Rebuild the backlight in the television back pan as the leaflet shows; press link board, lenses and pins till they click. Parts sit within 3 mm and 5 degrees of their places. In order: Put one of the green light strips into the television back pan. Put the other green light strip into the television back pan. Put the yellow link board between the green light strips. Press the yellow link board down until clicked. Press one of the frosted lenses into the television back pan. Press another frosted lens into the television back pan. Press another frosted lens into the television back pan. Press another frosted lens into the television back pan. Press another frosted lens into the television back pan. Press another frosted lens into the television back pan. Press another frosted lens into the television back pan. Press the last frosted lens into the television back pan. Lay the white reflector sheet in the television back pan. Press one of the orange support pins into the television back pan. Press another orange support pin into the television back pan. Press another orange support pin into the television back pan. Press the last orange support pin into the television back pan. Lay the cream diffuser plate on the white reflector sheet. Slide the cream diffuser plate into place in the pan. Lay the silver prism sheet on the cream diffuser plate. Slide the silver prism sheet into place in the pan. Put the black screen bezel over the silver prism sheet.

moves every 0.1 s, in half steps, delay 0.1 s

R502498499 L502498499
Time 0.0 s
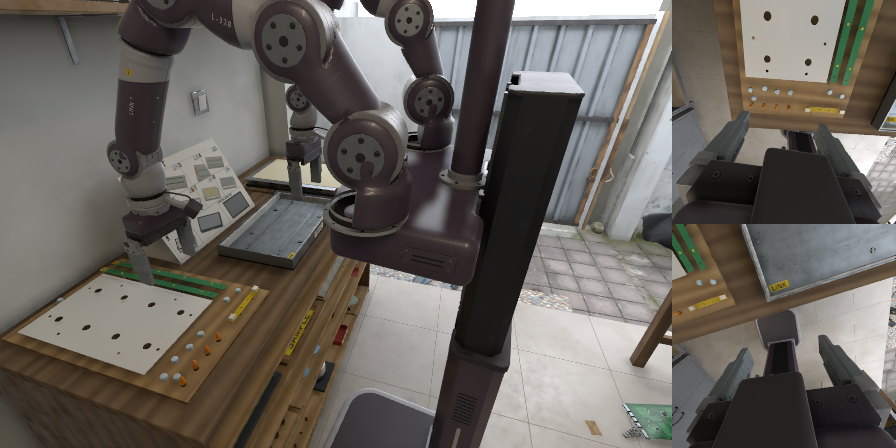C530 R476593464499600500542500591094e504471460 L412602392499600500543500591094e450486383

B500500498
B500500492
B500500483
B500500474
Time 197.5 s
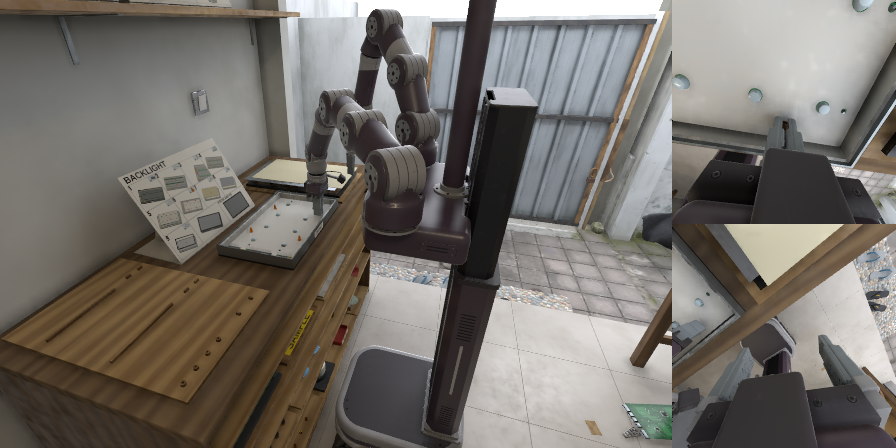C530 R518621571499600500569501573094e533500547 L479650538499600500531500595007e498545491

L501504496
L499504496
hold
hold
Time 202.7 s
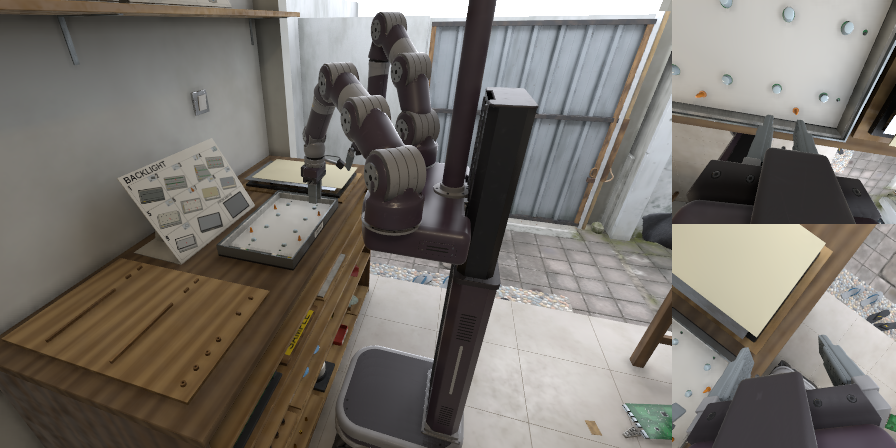C530 R518622586479590539589501546094e537501549 L476632531496600502531500595038e499529484

R500502525512522528460e515524518 L467442416501500508507e498456469
R500502523509522531472 L465450412501500508500e492434441
R499500522505522532500 L464450409503500508507
R499500522503522533500 L465448411503500508500
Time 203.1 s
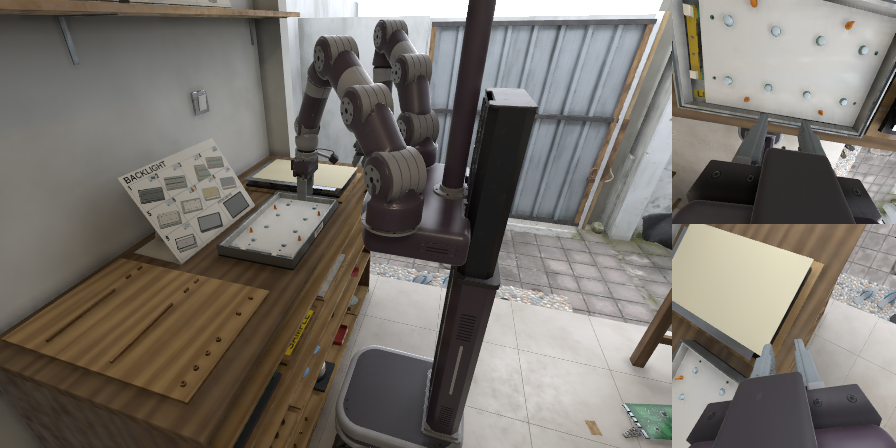C530 R518623591469581549593516532030e539506553 L469620515490599504532499595051e498514473

R500504519501520534500 L465452412500500506506
R500502519501520534500 L464452415500500506500
R501502521498518532500 L469456422500500506500
R500502519498518532500 L476466436500500506500
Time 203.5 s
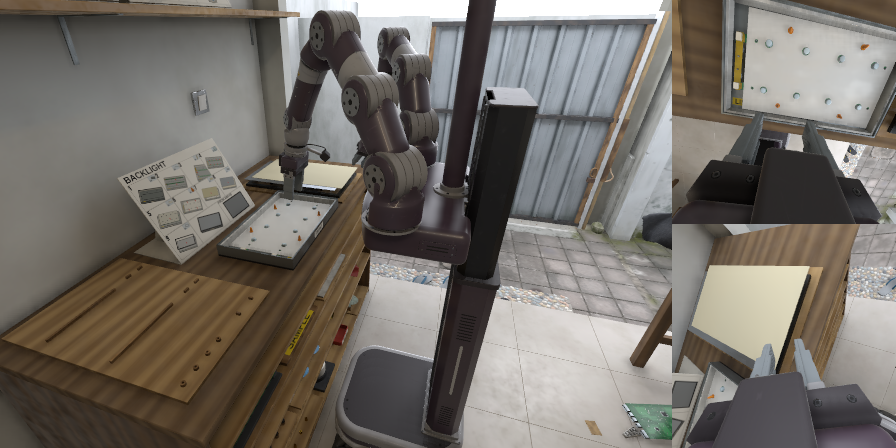C530 R518623596459572555591538518030e543511560 L461611497486599506532499595057e497502459

R500502519499518534500 L483476457
R500502519497518535500 L491488475
R500502519495516535500 L497494491498500501503
R500502519497514535500
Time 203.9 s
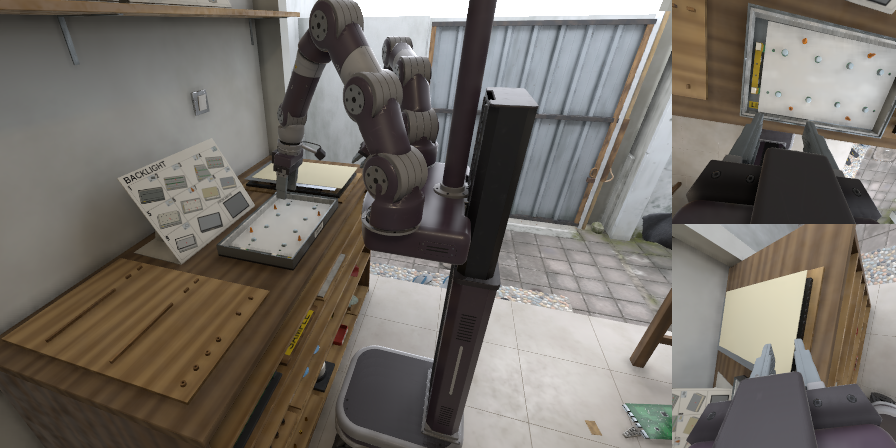C530 R518624601449562559580559506030e547518566 L458607490484598506532500595057e498498452

R501502516497514535500
R501502515495512535500
R501502515495512535500
R501502516495512535500
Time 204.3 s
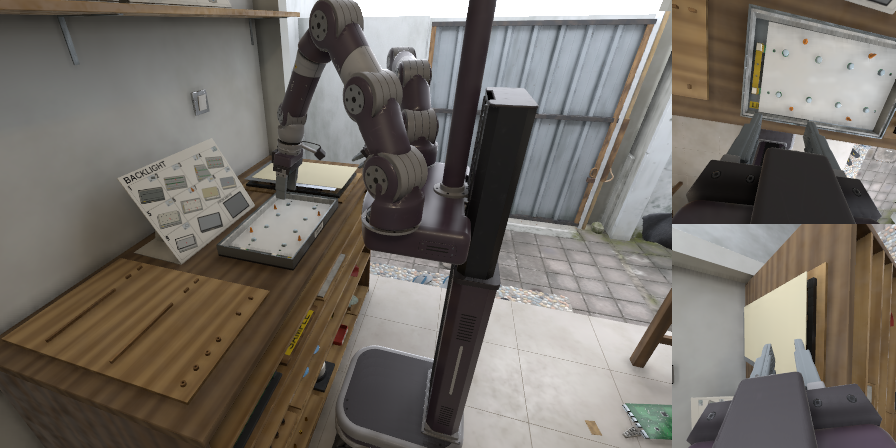C530 R518625605441550563563578497030e552526572 L458606490484598505532500595060e498498452

R501504516497510535500
R501506516497508535500
R501508515497508533500
R502518512498506524500
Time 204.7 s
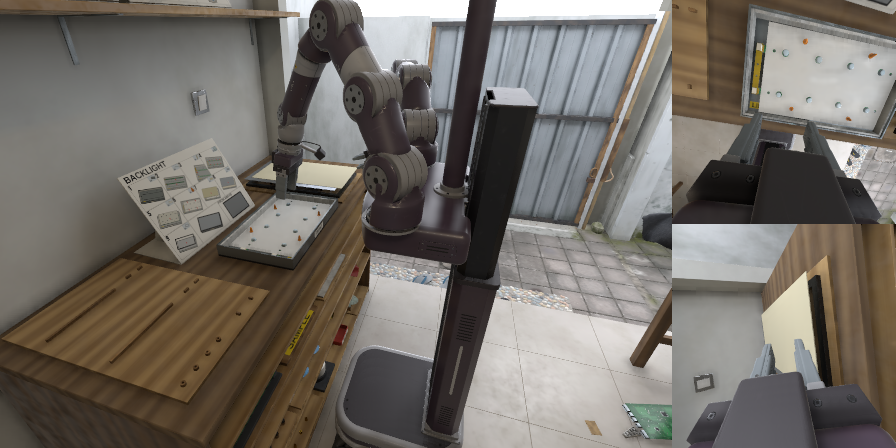C530 R518626608435538566544589491030e556535577 L458606490484598505532500595060e498498452

R502526506500504513500
R500518500500502506500
R501506497501500502500
hold
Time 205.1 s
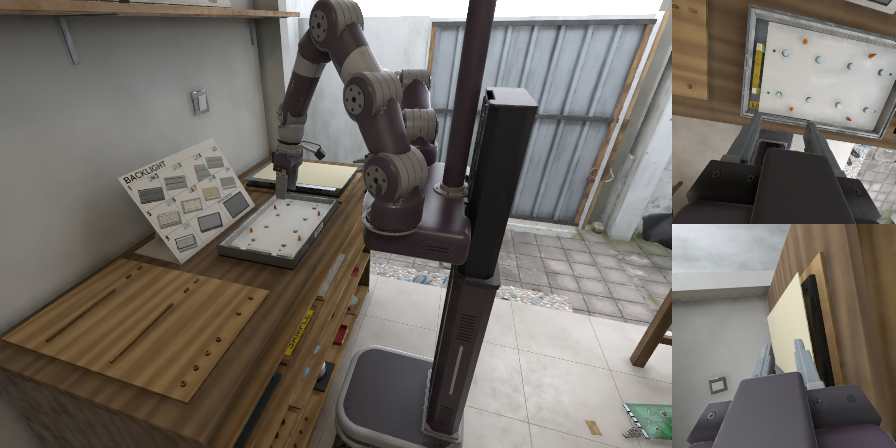C530 R518631610433531567532594489030e557544579 L458606490484598505532500595060e498498452

hold
hold
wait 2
R501496497
R501494496
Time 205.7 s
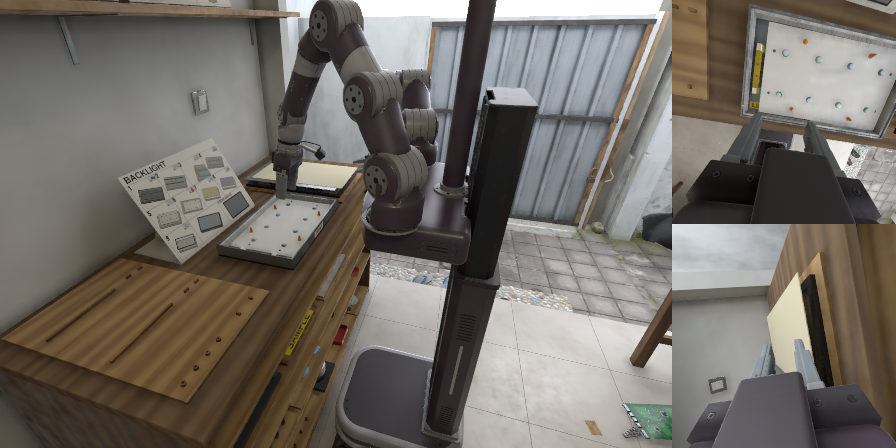C530 R518631610433531567532594489030e558544580 L458606490484598505532500595060e498498452

hold
hold
hold
R494518496
R487536492
